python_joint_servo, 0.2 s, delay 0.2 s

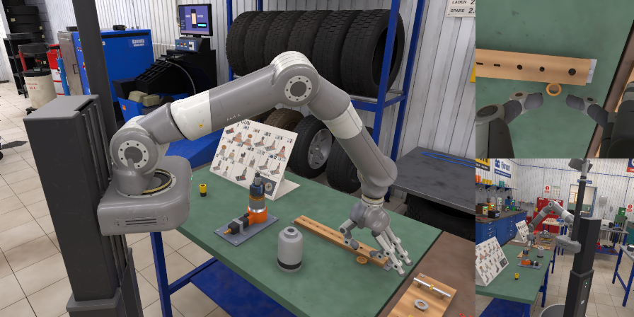R joints 6 62 14 82 -33 46 54, 686 36 45, 0 0 -100, 66 -75 0, 36, tips 0 -31 158, 30 123 159, 0 28 160, -30 124 157. Torso joints 919. Base. Camera 229 -784 752, 8 91 -40, 100 -9 -2
arm.servo_j([0.110, 1.081, 0.253, 1.423, -0.569, 0.801, 0.937])
arm.gripper.move(0.036)
arm.move_thumb(0.000, -0.031, 0.158)
arm.move_index(0.030, 0.123, 0.159)
arm.move_middle(0.000, 0.028, 0.160)
arm.move_ring(-0.030, 0.124, 0.157)
torso.move(0.919)
base.move(0.000, 0.000, 0.000)

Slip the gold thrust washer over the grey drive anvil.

arm.servo_j([0.106, 1.099, 0.248, 1.417, -0.567, 0.783, 0.945])
arm.move_thumb(0.000, -0.031, 0.157)
arm.move_index(0.030, 0.125, 0.157)
arm.move_middle(0.000, 0.029, 0.160)
arm.move_ring(-0.030, 0.125, 0.157)
